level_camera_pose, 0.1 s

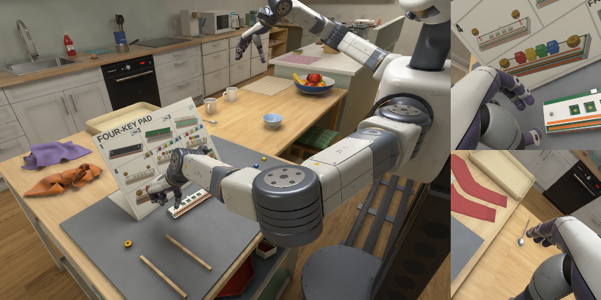R 93 232 1065, 0 100 0, -83 0 56, 96, tips 15 -12 123, 21 106 124, 4 106 125, -13 107 122, -28 104 102. L -189 556 587, 1 100 0, 89 0 -46, 32, tips 16 -23 124, 23 -70 126, 6 -71 125, -9 -40 65, -21 -39 60. Base. Camera 633, -1 53 85, 100 3 0
R523558516500600500417500556096t500500500i500500500m500500500r500500500l500500500 L453639397501600500589500454032t500500500i500500500m500500500r500500500l500500500 B500500500

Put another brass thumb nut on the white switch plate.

L443639387500600500595500470033r499499501
